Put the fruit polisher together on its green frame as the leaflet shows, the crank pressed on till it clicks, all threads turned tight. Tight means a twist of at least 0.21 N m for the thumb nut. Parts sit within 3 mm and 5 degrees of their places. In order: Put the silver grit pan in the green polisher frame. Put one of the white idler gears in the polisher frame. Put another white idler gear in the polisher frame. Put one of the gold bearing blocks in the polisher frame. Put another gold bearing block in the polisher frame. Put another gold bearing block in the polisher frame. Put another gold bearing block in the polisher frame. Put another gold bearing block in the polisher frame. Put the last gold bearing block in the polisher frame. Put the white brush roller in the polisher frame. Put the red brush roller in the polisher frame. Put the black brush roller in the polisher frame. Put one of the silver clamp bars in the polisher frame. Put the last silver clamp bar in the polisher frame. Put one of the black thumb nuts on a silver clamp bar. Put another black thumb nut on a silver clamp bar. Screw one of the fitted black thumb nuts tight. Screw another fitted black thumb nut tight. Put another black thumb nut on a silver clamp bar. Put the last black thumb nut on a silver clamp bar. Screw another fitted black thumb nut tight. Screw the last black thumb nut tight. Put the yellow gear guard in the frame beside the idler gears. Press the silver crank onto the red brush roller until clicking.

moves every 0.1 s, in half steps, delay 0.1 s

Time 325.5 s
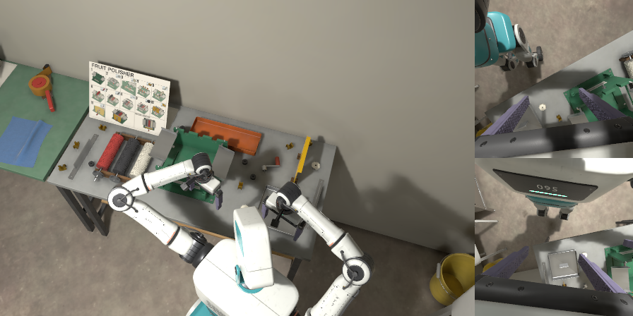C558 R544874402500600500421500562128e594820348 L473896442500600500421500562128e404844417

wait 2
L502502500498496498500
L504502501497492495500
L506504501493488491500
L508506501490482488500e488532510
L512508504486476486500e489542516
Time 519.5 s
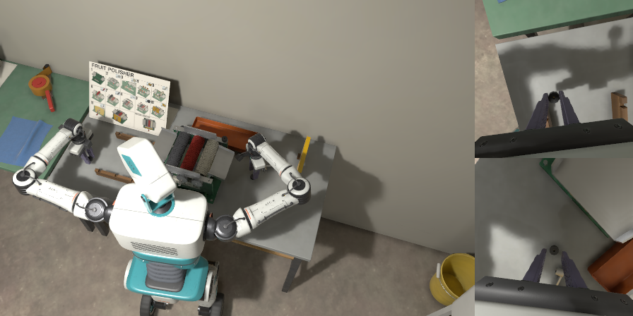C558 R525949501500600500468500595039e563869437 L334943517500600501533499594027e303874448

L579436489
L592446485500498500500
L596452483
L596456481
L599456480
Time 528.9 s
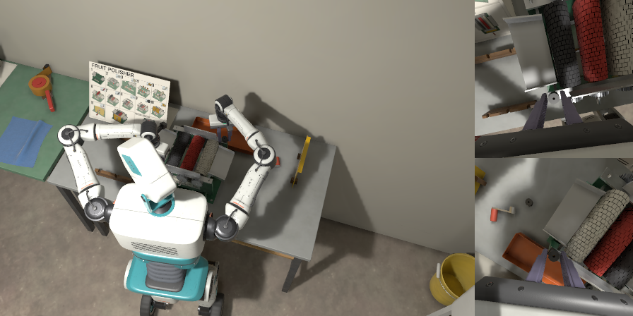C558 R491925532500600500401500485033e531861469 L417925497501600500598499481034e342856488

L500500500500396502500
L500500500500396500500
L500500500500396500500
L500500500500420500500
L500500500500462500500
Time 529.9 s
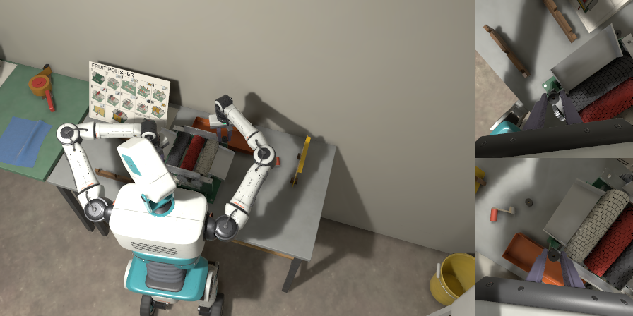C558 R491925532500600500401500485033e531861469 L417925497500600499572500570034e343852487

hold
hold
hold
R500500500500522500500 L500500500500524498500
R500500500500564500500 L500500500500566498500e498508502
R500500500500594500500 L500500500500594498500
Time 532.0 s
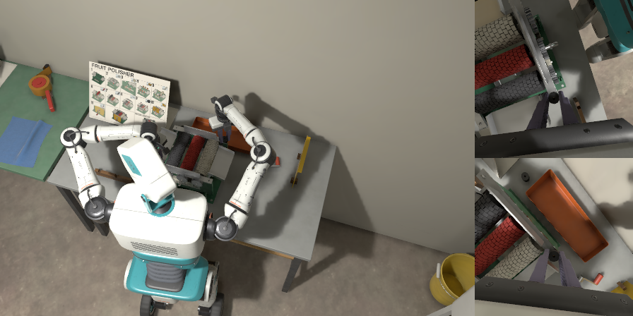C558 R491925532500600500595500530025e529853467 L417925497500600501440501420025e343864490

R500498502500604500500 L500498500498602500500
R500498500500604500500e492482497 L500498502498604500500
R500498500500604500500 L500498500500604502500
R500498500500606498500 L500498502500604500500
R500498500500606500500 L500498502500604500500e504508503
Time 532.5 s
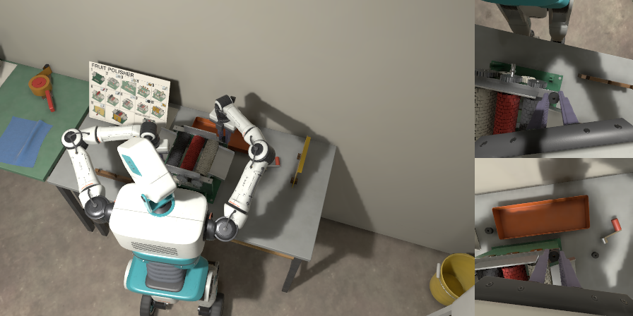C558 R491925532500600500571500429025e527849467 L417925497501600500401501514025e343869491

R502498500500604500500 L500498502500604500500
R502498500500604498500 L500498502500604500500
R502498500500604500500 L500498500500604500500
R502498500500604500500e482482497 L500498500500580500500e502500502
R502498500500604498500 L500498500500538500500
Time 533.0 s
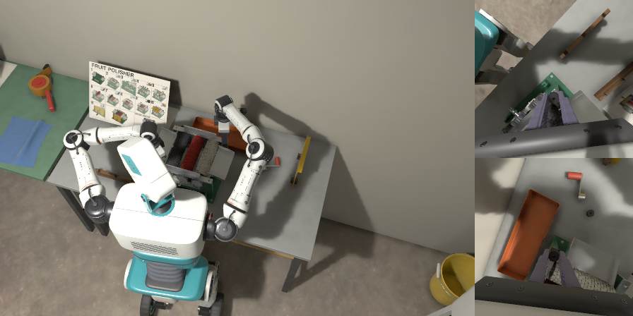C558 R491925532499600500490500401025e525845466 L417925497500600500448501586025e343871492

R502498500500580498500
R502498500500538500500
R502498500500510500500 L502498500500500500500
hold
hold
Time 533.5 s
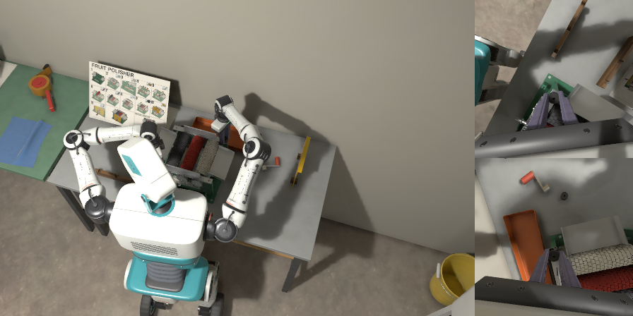C558 R491925532500600500438500422025e522843465 L417925497500600500463500593025e343871492

R500498500500500498510 L500498500500500500510
R500498500500500498509 L500498500500500500509
hold
hold
hold
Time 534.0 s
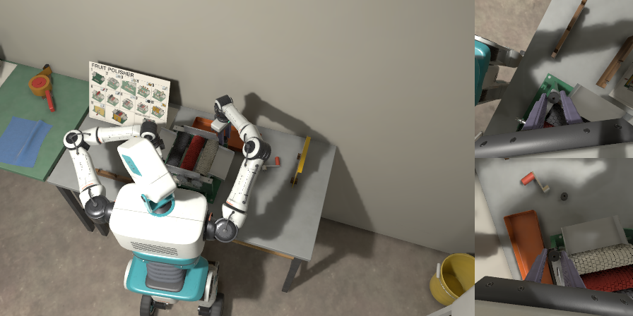C558 R491925532500600500438500422035e522842465 L417925497500600500463500593034e343871492

L500500500
R500500500498476500500 L500500500500476500500
R500500500498434500500 L500500500500436500500
R500502500500406502500 L500500500500408500500
R500502498500398502500 L500500500500398500500
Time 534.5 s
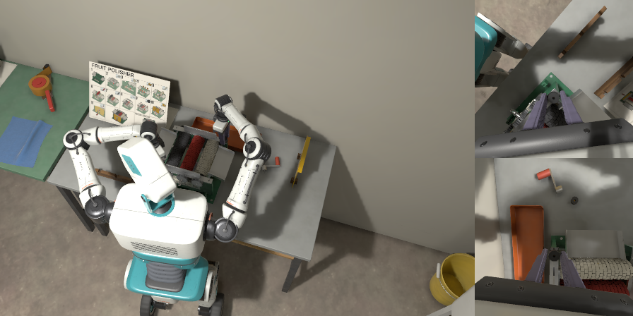C558 R491925532500600500466500406034e523844466 L417925497500600500436500577034e343870492

R502500500500396500500 L500500500500396500500e500488498
R500500500500394500500 L500500500500396500500
R500500500500396500500 L500500500500396500500
R500500500500396500500 L500500500500396500500e497482495
R500500500500396500500 L500500500500396500500
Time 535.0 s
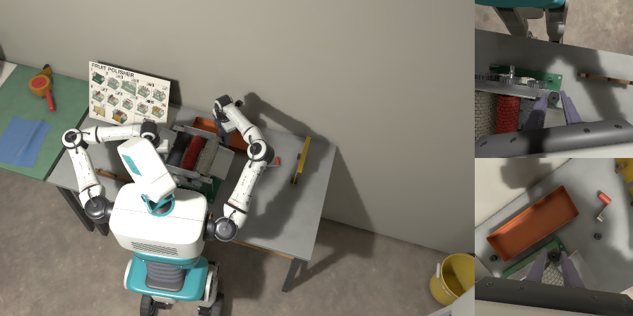C558 R491925532500600500560499420034e526848467 L417925497500600500401500490034e343868491

R500500500500396500500 L500500500500396500500
R500500500500396500500e506508501 L500500500498396500500
R500500500500396500500 L500500500500396500500
R500500500500396500500 L500500500500396500500
R500500500500396502500 L500500500500398500500
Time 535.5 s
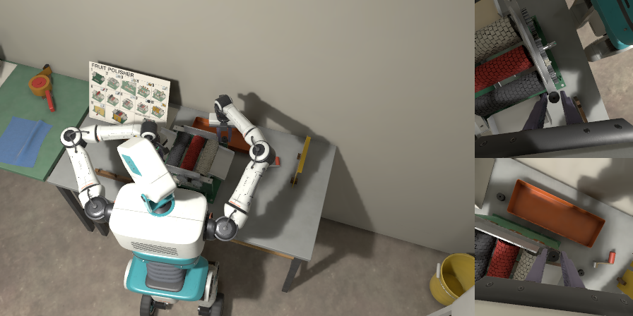C558 R491925532501600500599500516034e529853467 L417925497500600500463500407034e343863490

R500500500500396502500 L500500500500398500500e499480494
R500500500500396500500 L500500500500396500500
R500500500500396500500e499506504 L500498500500396500500
R500500500500396500500 L500500500500396500500
R500502500500396500500 L500500500500396500500
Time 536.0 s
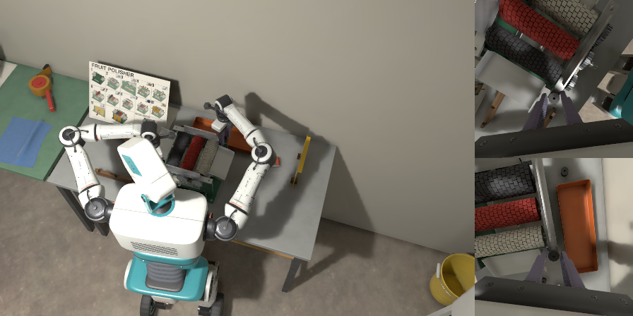C558 R491925532500600500541500591034e530856468 L417925497500600500556500417034e342859489

R500500500500396500500 L500500498500398500500
R500500500500396500500 L500500500500398500500
R500500500500396500500 L500500500500396500500e501480494
R500500500498396500500 L500500500500396500500
R500500500500396500500 L500500500500396502500
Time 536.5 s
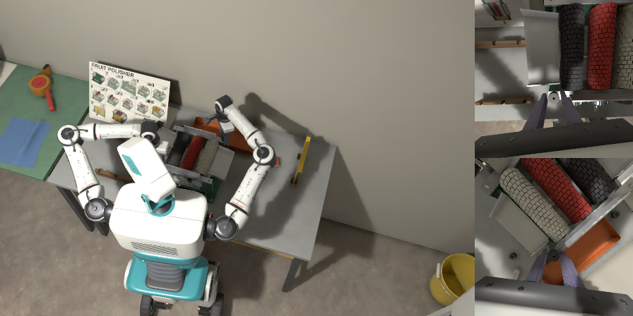C558 R491925532500600500455500590034e531858468 L417925497500600500600500491034e342856488

R498502500500396500500 L500500500500396502500
R500500500500396500500e498500502 L500500500500396500500
R500498500500396500500 L500500500500398500500
R500498500500396500500 L500500500500398500500e504474490
R500502500500420500500 L500498500500420500500
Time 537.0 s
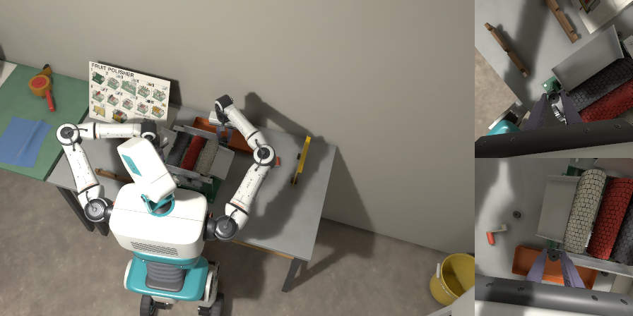C558 R491925532500600500401500512034e531860469 L417925497500600500563500578034e343852487

R500500500500460500500 L500498500500462500500
R500500500 L500500500500490500500
hold
R500500500500502498466 L500500500500500500466
hold
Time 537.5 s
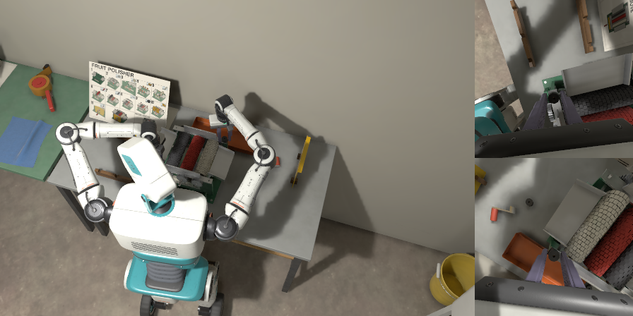C558 R491925532500600500401500485034e531861469 L417925497500600500540500592034e343849485

R500500500500500500500
hold
hold
hold
R500500500500524500500 L500500500500524500500
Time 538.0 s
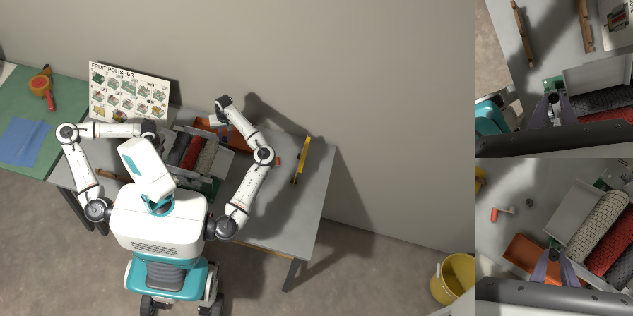C558 R491925532500600500401500485025e531861469 L417925497501600500540500592025e343849485

R500500500500566500500 L500500500500566500500
R500500500500594500500 L500500500500594500500
R500500500500602500500 L500500500500602500500
R500500500500604500500 L500500500500604500500
R500500500500604500500e499486496 L500500500500604500500
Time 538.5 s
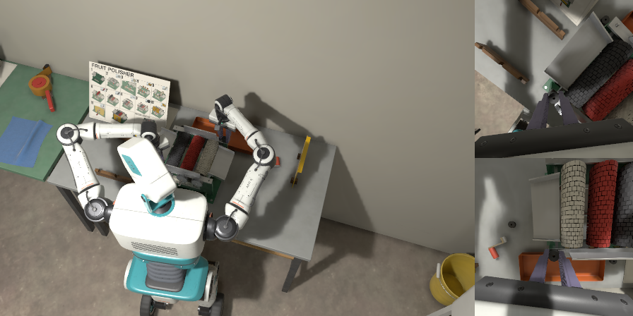C558 R491925532500600500421500562025e531860469 L417925497500600500594500534025e343854487

R500500500500604500500 L500500500500604500500
R500500500500606500500 L500500500500604500500e499512504
R500500500500606498500 L500500500500604500500
R500500500500604498500 L500500500500604500500
R500500500500604498500 L500500500500604500500
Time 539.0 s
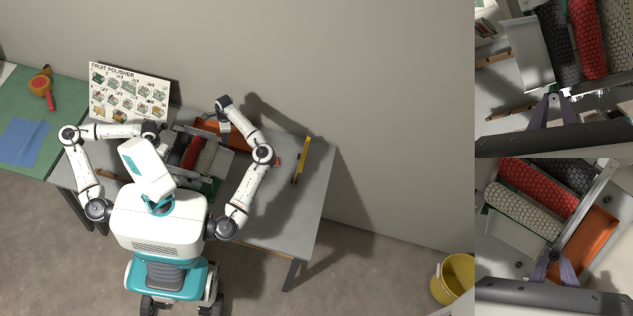C558 R491925532500600500509500600025e530857468 L417925497500600500580500441025e343858489

R500500500500604498500 L500500500500602498500e498512502
R500500500500604500500 L500500500500602498500
R500500500500604498500e495482495 L500500500500604500500
R500500500500604498500 L500500500498604500500
R500500500500604500500 L500500500498604500500
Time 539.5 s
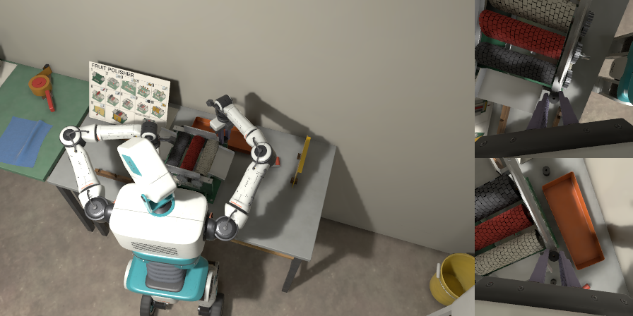C558 R491925532500600500583500556025e529855468 L417925497500600500505500400025e343861490

R500500500500604500500 L500500500498604500500
R500500500500604498500 L500500500498604500500e498510502
R500500500500604498500 L500500500498604500500
R500500500500604498500e490482498 L500498502498604500500
R500500500500604498500 L500498502498604500500
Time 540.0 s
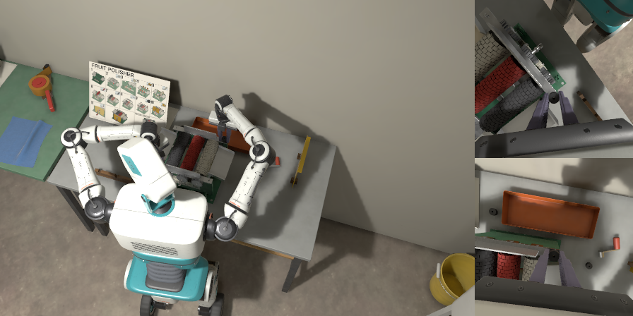C558 R491925532500600500593500462025e528852467 L417925497500600500420500440025e343865490

R500500500500604498500 L500498502498602500500
R500500500500604500500 L500498502498602500500
R500500500500606500500e486482498 L500498502500604500500e502506502
R500498500500606498500 L500498502500604500500
R500498500500604500500 L500498502500604500500
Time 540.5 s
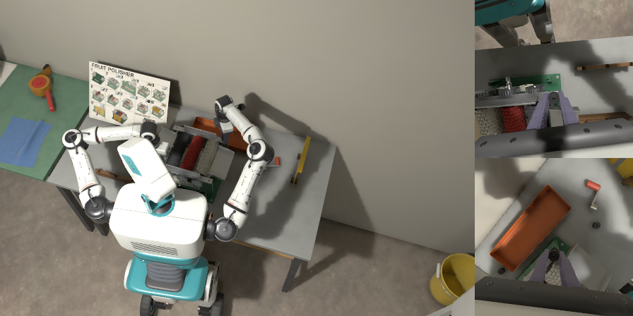C558 R491925532500600500509500400025e525846466 L417925497500600500409500542025e343869491

R500498500500604500500 L500498502500604500500
R500498500500604500500 L502498502500604500500
R500498500500580500500 L502498500500580500500e502504502
R500498500500538500500 L502498500500538500500
R500498500500510500500
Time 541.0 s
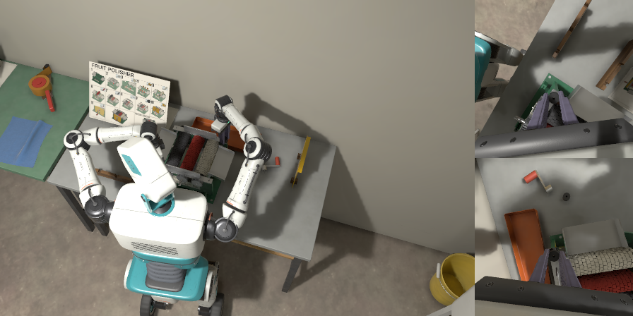C558 R491925532500600500439500421025e523843465 L417925497500600500462500593025e343871492

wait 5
R500496500
hold
hold
R500496500500500500510 L502498500500500500510
R500496500500500500509 L502498500500500500509
hold
hold
hold
hold
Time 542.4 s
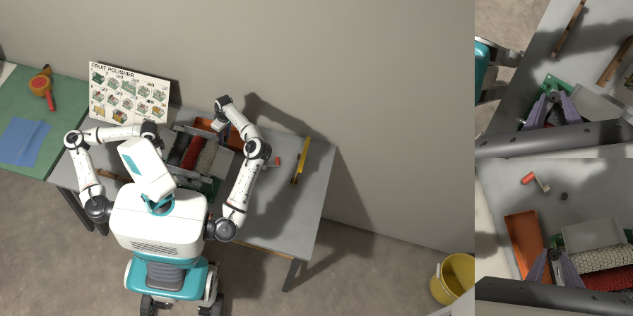C558 R491924532500600500438500422034e523842465 L417925497500600500464500593035e343871492

R500502500498476500500 L500500500500476500500
R500502500498434500500 L500500500500434500500
R502502500500406500500 L498500500500406500500
R502500500500398500500 L498500500500398500500e495484495
R500500498500398500500 L500500500500396500500
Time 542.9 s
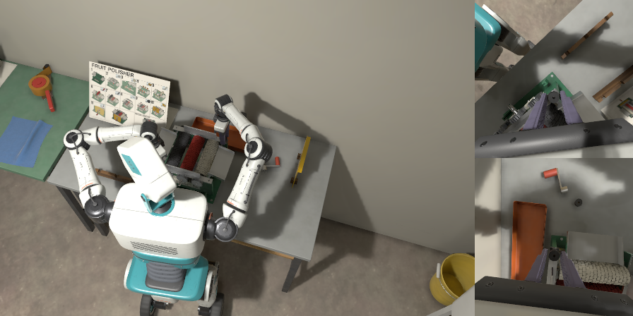C558 R491925532500600500475500403034e524845466 L417925497500600500429500570034e343870492

R500500500500396500500 L500500500500396500500
R500500500500396500500e506508501 L500500500498398500500
R500500500500396500500 L500500500498398500500
R498500500500396500500 L500500500500396500500
R500502500500398500500 L500500500500396500500e499484496
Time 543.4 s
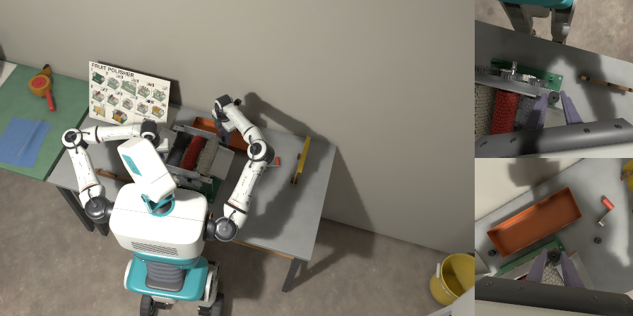C558 R491925532500600500574500433034e527850467 L417925497500600500404500471034e343867491

R500500500500398500500 L500500500500396500500
R500498500500396500500 L500500500500396500500
R500500500500396500500 L500500500500396500500
R500502500500396500500 L500500500500396500500e499484496
R500500500500396500500 L500500500500396500500
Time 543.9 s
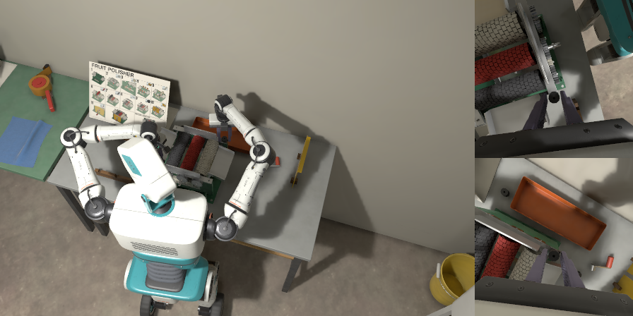C558 R491925532500600500599500514034e529853467 L417925497500600500462500407034e343864490

R500500500498398500500 L500498500500398500500
R500500500498398500500e502506500 L500500500500398500500
R500500500500396500500 L500500500500396500500
R500500500500396500500 L500500498500396500500
R500500500498396500500 L500500500500396500500e501480494
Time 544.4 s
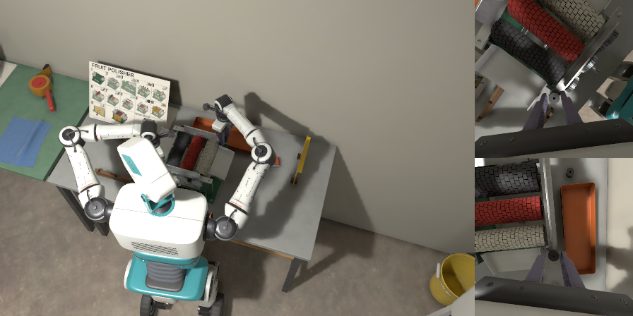C558 R491925532500600500543500590034e530856468 L417925497500600500556500417034e342860489

R502500500498396500500 L500500500500396500500
R500500500500396502500 L500500500500398500500
R500500500500398502500 L500500500500398502500
R500500500500398500500 L500498500500396502500
R500502500500396500500e500502502 L500500500500396500500e501478492
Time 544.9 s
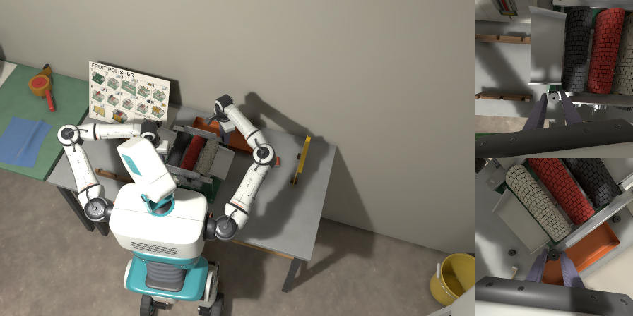C558 R491925532500600500449500586034e531859468 L417925497500600500600500500034e343856488

R500500500500396500500 L500500500500396500500
R500498500500396500500 L500500500500396500500
R500500500500396500500 L500500500500396500500
R500500500500420500500 L500500500500420500500
R500502500500462498500 L500500500500462500500
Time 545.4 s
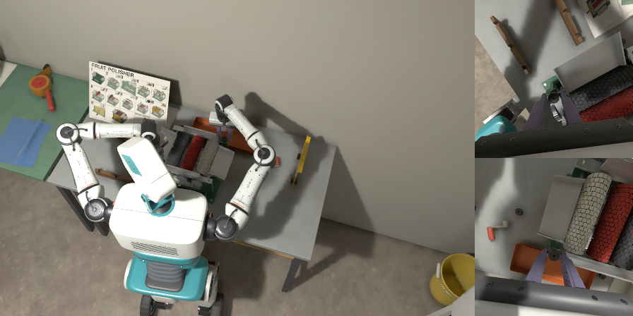C558 R491925532500600500400500498034e531861469 L417925497500600500548500588034e343850486

hold
R498500500500500500500
R500498500500500500466 L500500500500502500466
hold
R500500500
